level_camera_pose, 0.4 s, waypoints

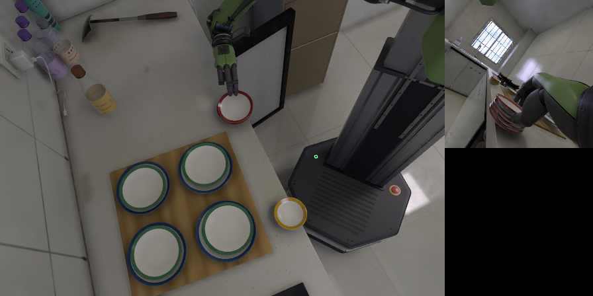R -58 790 559, 5 73 -68, 5 -68 -73, 23, tips 15 27 124, 23 65 125, 7 65 125, -10 40 66. Base. Camera 1254, -10 90 42, 99 11 0
R486697390505573432505432427023t500500500i500500500m500500500r500500500 B500500500

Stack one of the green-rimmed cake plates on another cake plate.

R481687391517579441522439424024t501500500
